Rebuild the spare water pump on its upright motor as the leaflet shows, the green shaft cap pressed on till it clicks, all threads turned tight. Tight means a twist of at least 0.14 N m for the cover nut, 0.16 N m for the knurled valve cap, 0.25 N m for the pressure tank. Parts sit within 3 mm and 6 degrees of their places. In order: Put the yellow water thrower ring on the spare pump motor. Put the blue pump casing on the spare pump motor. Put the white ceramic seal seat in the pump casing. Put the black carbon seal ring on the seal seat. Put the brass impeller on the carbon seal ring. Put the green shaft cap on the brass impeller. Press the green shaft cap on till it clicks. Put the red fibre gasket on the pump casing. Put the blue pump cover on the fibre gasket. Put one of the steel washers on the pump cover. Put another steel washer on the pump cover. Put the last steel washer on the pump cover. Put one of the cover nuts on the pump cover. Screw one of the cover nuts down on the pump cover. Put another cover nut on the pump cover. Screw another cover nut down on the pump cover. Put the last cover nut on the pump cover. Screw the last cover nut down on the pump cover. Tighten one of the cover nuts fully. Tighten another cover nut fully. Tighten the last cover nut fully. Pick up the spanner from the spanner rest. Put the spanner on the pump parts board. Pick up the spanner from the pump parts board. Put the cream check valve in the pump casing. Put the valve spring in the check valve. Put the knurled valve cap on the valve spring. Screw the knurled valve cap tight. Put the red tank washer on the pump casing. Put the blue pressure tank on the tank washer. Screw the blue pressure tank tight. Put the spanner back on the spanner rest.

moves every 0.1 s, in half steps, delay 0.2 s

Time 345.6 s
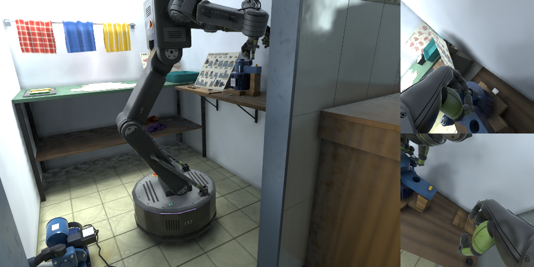C518 R580498582500600500587500550023t517521606i517573607m506544574r490540566l479539560e550474498 L580515653500600500534500406005t517468607i518440608m506457574r490460566l478461560e518459658

L496496504499558499500t501493497m500500497r500500497l501500497
L497496505500586500500t500493497i501507497m500500497r500500497l501500497
L497496505500600500500t500493497m500500497r500500497e461480586
Re500502500 L498496504500612500500m500500497r500500497l500500498
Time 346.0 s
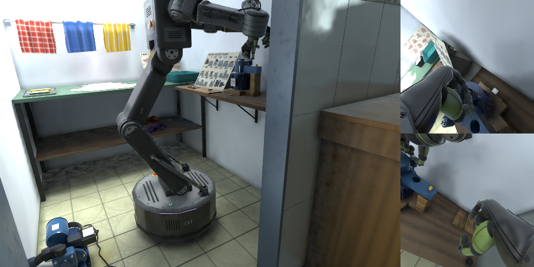C518 R580498582500600500587500550023t517521606i517573607m506544574r490540566l479539560e550474498 L580515653500600500502500400002t518466606i518441607m506457571r490460563l479461557e514458667

L498496504500618500500m500500497r500500497l500500498e444476593
L497498503500620500500t501492497i501506497m500500497l500500498
L497496503499620501500m500500497r500499497l500499498e435486580
L497496503497612500500m500500497l500499498
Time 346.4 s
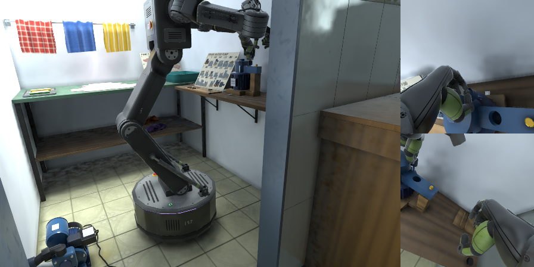C518 R579498582500600500587500550023t517521606i517573607m506544574r490540566l479539560e550475498 L580515653500600501427500432001t518465606i518442607m506457567r490460560l479460554e503454686

L497496503499570499500l500499498
L499496501500526497500m500499498r500499499
hold
Lt499494497m500499499r500499499l500499499
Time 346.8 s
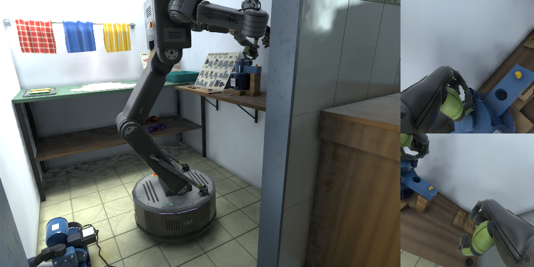C518 R580498582500600500587500550023t517521606i517573607m506544574r490540566l479539560e550475498 L580514654500600501402500478001t519464606i518441607m506456564r490459557l478459552e495453695

hold
Lt499495497i501506497r500499499
L496498501497502500500t500497499i501503499
Lt501500500i500501500r500500501l500501500
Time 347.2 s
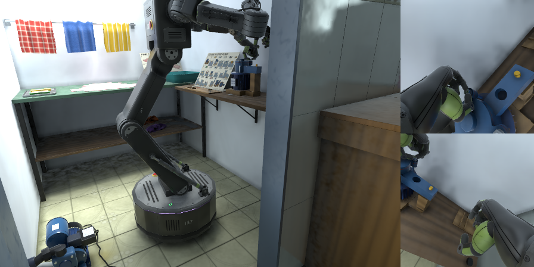C518 R580498582500600500587500550023t517521606i517573607m506544574r490540566l479539560e550475498 L580514654500600501402500478001t518465606i518441607m506455563r490458556l478458551e495453695

L496498501500476500500t501502500i500498500r500501501
L496498501501430501500t500505501i499496499e540496461
L496498498500396500500t500504500
L497498497501384499500
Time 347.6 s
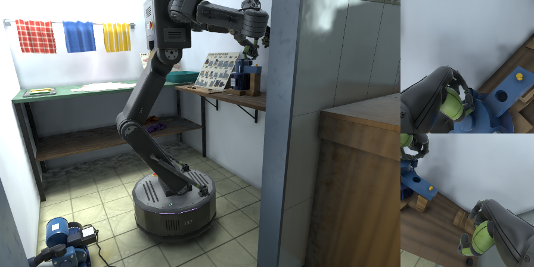C518 R579498582500600500587500550023t517521606i517573607m506544574r490540566l479539560e550475498 L579515654499600500410499457005t519467607i518439608m506455563r490459557l478459551e498453692

L497500497501380499500t500501499i500498500m500501504r500500502l501501503e567512410
Re500500500 L497498497501380501500t499501500i500499501m500500506r500501504
L497496497501386501500t499495500i500504501m500501511r500501509l501501508
L497494497500394500500
